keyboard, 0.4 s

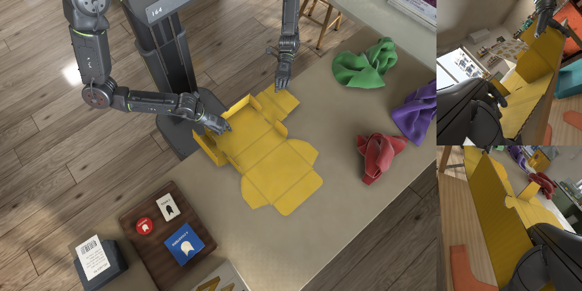R -52 936 461, 4 100 0, 98 -4 -20, 56, tips 13 -6 103, 13 89 104, 5 37 62, -8 34 56, -18 33 50. L 192 926 630, -11 87 -49, 20 50 84, 23, tips 13 -15 91, 13 -64 91, 5 -36 63, -9 -34 56, -18 -33 50. Base. Camera 944, -5 92 38, 100 6 0

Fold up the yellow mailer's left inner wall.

R> x15 L> a13 r49 s25 i6 l2 thumb 1 0 -1
